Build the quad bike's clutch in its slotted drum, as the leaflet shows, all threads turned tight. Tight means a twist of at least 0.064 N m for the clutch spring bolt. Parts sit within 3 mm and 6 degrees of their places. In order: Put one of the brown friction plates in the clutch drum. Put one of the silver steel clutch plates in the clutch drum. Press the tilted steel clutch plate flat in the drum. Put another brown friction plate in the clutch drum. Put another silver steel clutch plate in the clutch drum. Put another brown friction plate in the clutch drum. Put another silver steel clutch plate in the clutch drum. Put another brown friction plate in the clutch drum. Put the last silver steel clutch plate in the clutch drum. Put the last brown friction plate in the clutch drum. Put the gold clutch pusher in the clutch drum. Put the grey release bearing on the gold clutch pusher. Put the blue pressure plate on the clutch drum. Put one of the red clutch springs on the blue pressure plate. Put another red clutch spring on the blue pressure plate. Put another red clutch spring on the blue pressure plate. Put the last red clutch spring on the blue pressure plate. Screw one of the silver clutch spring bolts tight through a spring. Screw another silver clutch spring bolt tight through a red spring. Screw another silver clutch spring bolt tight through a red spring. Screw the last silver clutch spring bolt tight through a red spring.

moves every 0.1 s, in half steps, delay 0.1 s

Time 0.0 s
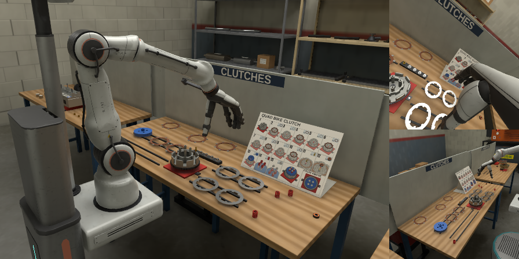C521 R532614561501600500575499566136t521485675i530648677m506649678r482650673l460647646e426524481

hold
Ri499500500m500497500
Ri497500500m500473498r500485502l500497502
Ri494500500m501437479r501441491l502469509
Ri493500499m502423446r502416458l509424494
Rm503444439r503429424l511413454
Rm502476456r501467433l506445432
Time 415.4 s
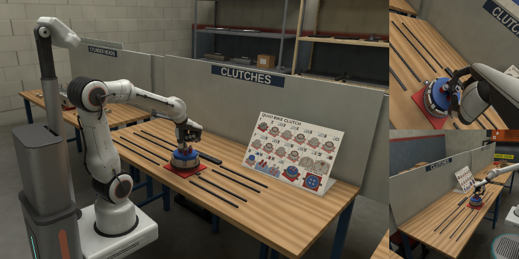C521 R494655595502600503546496589000t523554653i536574655m509564590r486560580l468559573e420559486

R510500496499532499500i497485491
R513500496499534499500
R514502494499534499500
R516500490499534499500
R516498487499538501500
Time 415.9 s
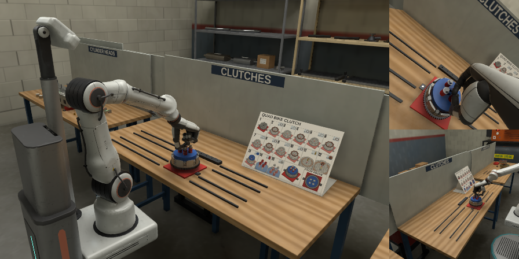C521 R493655597502600503569497572000t520553654i527574656m509564589r486561579l469559572e421560483

R516500487497552506500t506519491i502488494
R516500485496566510500
R516500485494574514500t506521490i502488493
R516500482496586521500t506522490i502487493
R514502480497600525500
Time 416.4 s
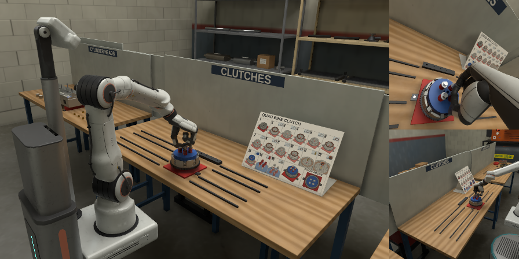C521 R493655597497600500596503528000t521553655i528568654m509564589r486561579l469559572e427558491

R509502477501604521500t506523489i502487491
R504502476503606514500
R499502476501608507500
R493502479500608503500
R490502482500608503500
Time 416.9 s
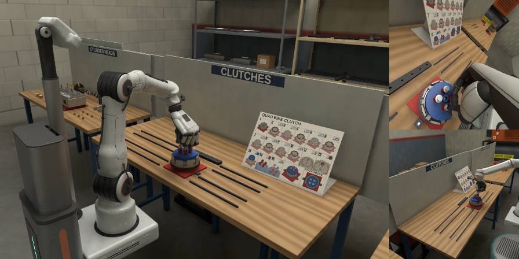C521 R495654597487598513576518438000t522553655i528568655m509564589r486561579l469559572e436559512

R487502484500608503500
R485502487500608503500
R483502491500606503500
R482502496500606503500
R483500500500606503500
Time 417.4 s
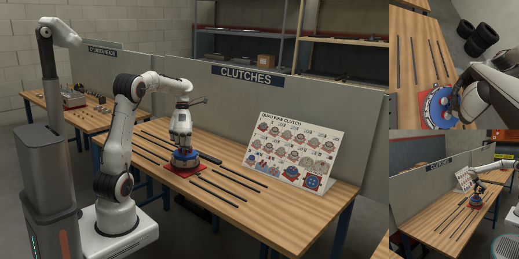C521 R496655596504598519488519403000t522554655i528568655m509564589r486561579l469559572e445564527

R483500503501608501500
R484500507501596501500
R486500508503562503500
R487500510503532503500t505521490i502487491m500500501r499500500
Rt504512493i501496495m500499505r500499502l501498503
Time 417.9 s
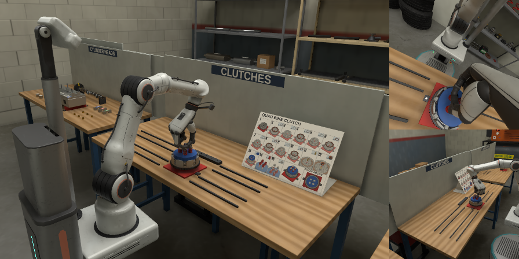C521 R496655595517598509418519446000t522555655i528569655m509564589r486561579l469559572e451566528

Rt503499498i499510500m500497511r500498505l501498504
Rt502491500i497518502m500499510r500497512l501497510
Ri497519503m500500509r500497511l501498509
R484498510i497519505m500500507
Ri496517505m500500503r500500503
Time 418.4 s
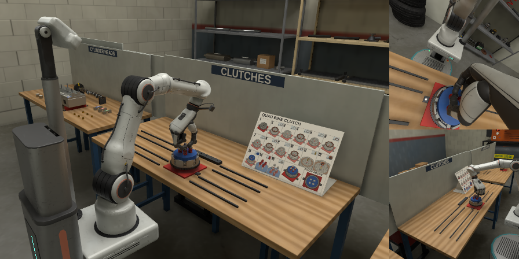C521 R496655595516598509415519450000t524548655i528578652m509562600r486557590l470556582e452566528

Ri497506502m500500503l500500501
Ri499498500r500500501l500500501
Ri501495500
Ri501495499
hold
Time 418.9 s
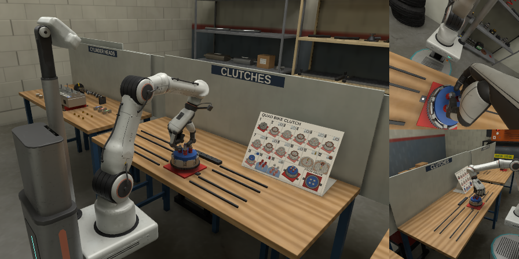C521 R494655597516598509415519450009t524546655i524590657m509562606r486557594l469556584e451566528

hold
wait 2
R499498496
hold
hold
R501496496500456500500i500499500
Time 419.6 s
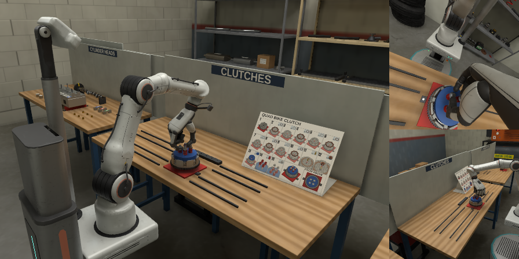C521 R494655596516598509415519450008t524546655i525588657m509562606r486557594l469556584e451566528

R503494494501412501500t500501499i500498499m500500499
R501494496500394500500i500499500m499500500
R501496496499390499500
R500498494499388499500
R503500494499390499500
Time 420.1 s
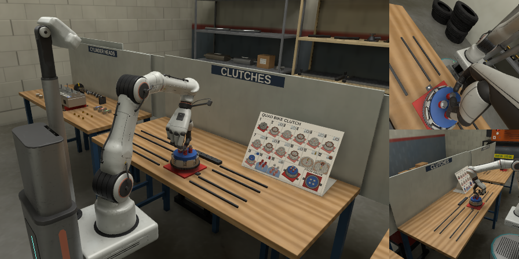C521 R494654596505598519472520406006t524547654i525587656m508562605r486557594l469556584e446565528

R503498494499388499500
R504498496500388500500
R504498496500390500500
R503498497500390497500
R501498499499388493500
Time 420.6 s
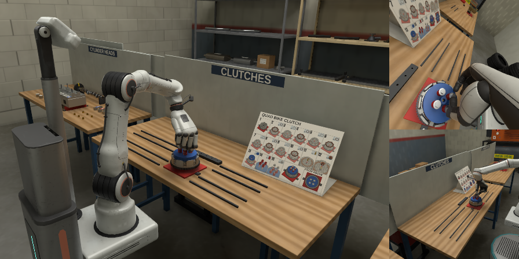C521 R494654595486598514567520429006t524547654i525587657m508562605r486557594l469556584e437560514

R500498500499392487500t500501500i500498500
R500500500500394480500t500504500i500495500
R499500499503400475500
R497500497506426477500i500495500
R497498497506456486500t500498501i500495500
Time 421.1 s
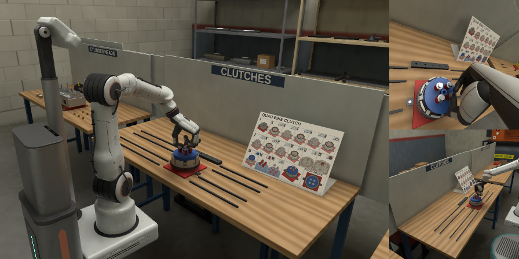C521 R495655595493600498598507520002t524549654i525584657m508561605r486557594l469556584e428558494

Ri501495500
R501500499503504500500t500500499i500497498
R501500499500540511500t501509496i502491495m501500497r500500497l501500498
R501500499498576521500t502516493i503486491m501500495r500500496l501501496
R501500499498596524500t502517492i503484490r500500496
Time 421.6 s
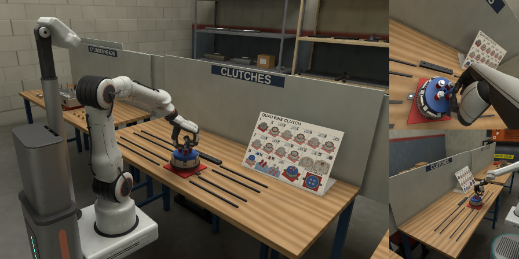C521 R495655595496600499596504527000t524550654i526581656m509561604r486557593l470556584e427558491

R500500500500604520500m500500495r500500496l501501496
R500500500501608513500t502517492i503483491m500500495r500500496l501501497
R499500501500608506500r500501496l501501497
R499500501499610501500m500500496r500501496l500501497
R497500503499610501500t503518491m500500496r500501496l500501497
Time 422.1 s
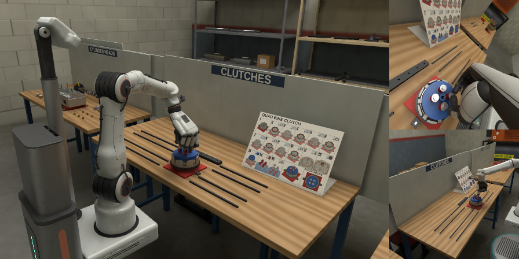C521 R494654595486598513575519437000t524551654i526579657m509562596r486557587l470557578e436559511

R499500504499610501500
R501500504499610501500m500501496r499501496l500501497
R503500506500610503500
R504502504501608501500
R504502504501610501500m500502498r500502498l500500499
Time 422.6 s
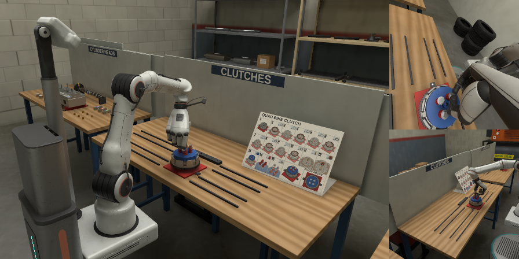C521 R493655596503598519493519402000t524552654i526580657m509562591r486558582l469559574e445564527

R506502503501608501500
R507500501501586501500
R507500499501550501500t503516491r499501499
R506500497503518500500t501508496i501492496r500501500
R506500497503500500500t500499500i500499500r500499500
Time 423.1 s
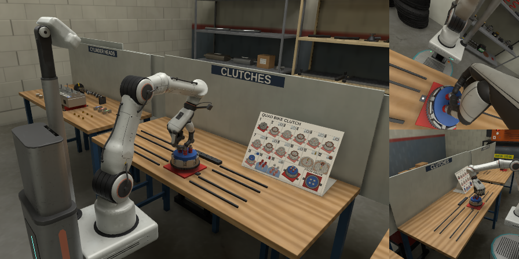C521 R494655597516598509417519448000t524552654i526580657m509564589r486560579l469559573e451566529

R506498494503466500500i500501500r500499500
R507498493501424501500t500498500i500502500
R503496494501398501500t500497500i500502499
R503498494500388500500t500496500i500503499
R503498494499382499500t500496500i499506499m500498507r500500505l500499502
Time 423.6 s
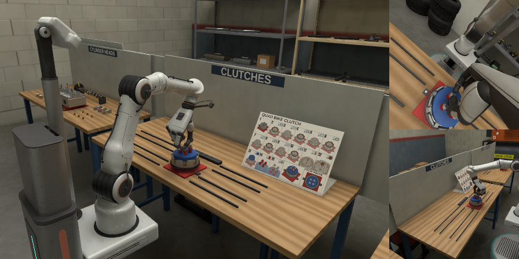C521 R494654596510598517448519417002t524550654i525583657m509564589r486559579l469559573e449566529

R503498494499382499500i499505499m500497510r500499505l501497507
R503498494499382499500i499502500m499498512r500498511l501498505
R504498496499380499500m499500509
R504498499500380500500i500499500m500500503r500499506l501498504
R504498499500382500500i500499500m500500503r500500503l501498504
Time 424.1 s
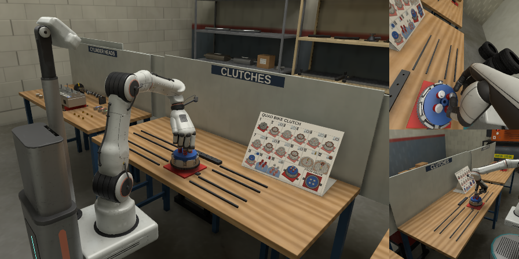C521 R494655595489598516552519417007t524546654i525588657m509561601r486557590l469557578e439561518

R501498499500384494500m500500503r500500503l501498504
R500498500499384484500l501500502
R499498499502390476500t501505500i501495500l500501503
R497500497506400472500l500501502
R496500496510412473500t500504500i500495499
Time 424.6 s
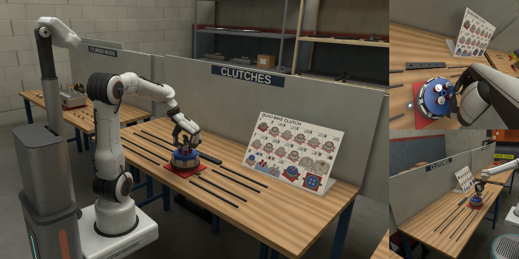C521 R495655595490599498599511509006t524547654i525587657m509561605r486557594l470555583e430558497

R497500497509436483500t499498500i500495500
R501498499507462493500i500495500
R501498499504484499500t501503498i501495497m500500499r500500498l500500499
Rt502512495i502489493m500500496r500500496l501501497
Rt503518492i504484490m500500495r500500496l501501496
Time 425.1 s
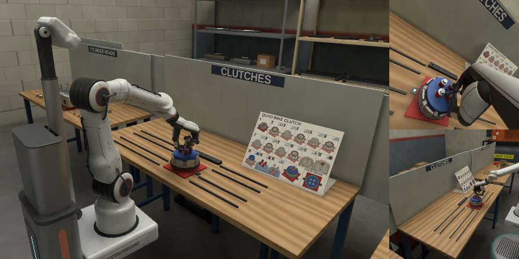C521 R495655595503600501583497556001t524549654i526581657m509561605r486557594l470555584e423559484

Rt502515493i503485491m500500495r500500496l501501496
R500498500500502500500t502516493i503483491m500500495r500500496l501501496
R499500501497522506500m500500496r500500496
R500500500496548510500m500500496r500501496l500501497
R499500501494560511500m500500496r500501496l500501497
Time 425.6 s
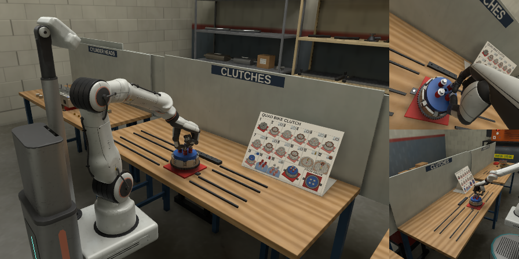C521 R495655595501600501586498550000t525553654i530580656m509562597r486557587l470557578e424559485

R500500503494566514500
R501502501496582521500m500500496r499501496l500501497
R501502501500602525500
R500502500501612518500t503517491m500501497l500501497
R499502501500618508500m500502498r500502498
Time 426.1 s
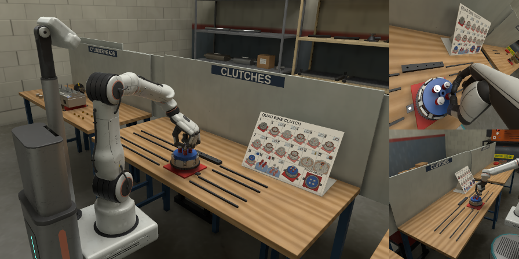C521 R494655594485599505597516481000t524552655i531579656m509562591r486558582l469559574e431558501

R497500503497616503500
R499500504497616500500
R499500504499618501500t504518490r499502499
R500500506499618501500
R501500504499618501500
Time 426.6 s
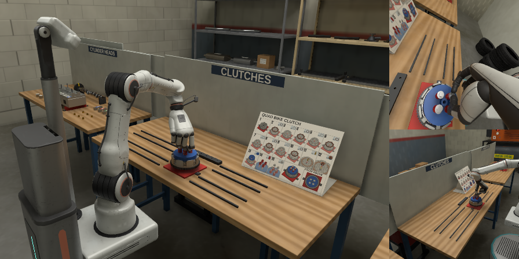C521 R493655595496598519525519405000t524552655i531579656m509564589r486560580l469559572e441562521

R503500506500616503500t506518490
R504500504501612501500
R506500503501606501500
R507500501501582501500
R507500499501546501500t505516491
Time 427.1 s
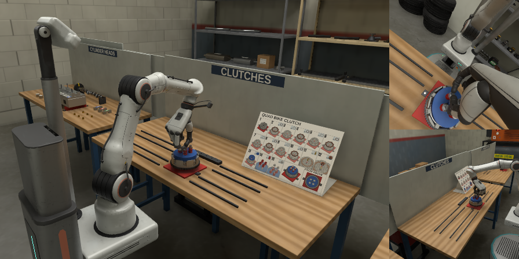C521 R493655597515598512428519433000t524552655i531579656m509564589r485561579l469559572e450566529

Rt502507496i498493496
R504498496503498500500t500499500i500500501l500500501
R506498494503462500500i500501500l500500501
R504496493503420500500t500498500i501502500l501500500
R503496494501396501500t500497500i501502499l501500500
